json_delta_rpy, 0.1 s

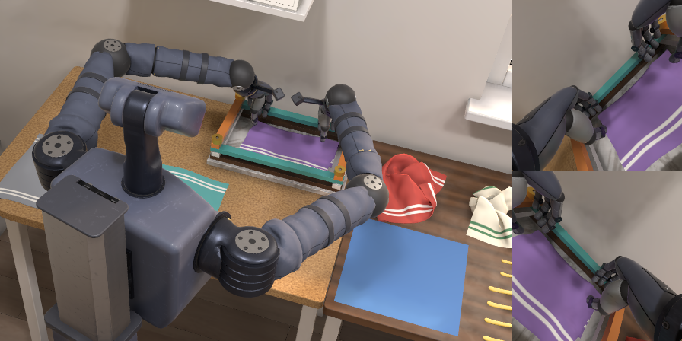R 717 -74 853, 0 0 -100, 88 47 0, 29, tips 15 25 124, 21 68 125, 4 70 125, -13 69 121, -28 71 109. L 670 97 852, 0 0 -100, -100 -4 0, 29, tips 15 -25 124, 21 -69 125, 4 -69 125, -12 -69 122, -28 -71 109. Base. Camera -729 -630 2144, 65 33 -69, 52 -85 8

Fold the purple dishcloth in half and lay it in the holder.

{"right": {"position": {"x": -5.9, "y": -1.9, "z": 0.9}}, "left": {"position": {"x": -5.9, "y": -0.7, "z": 0.8}}}
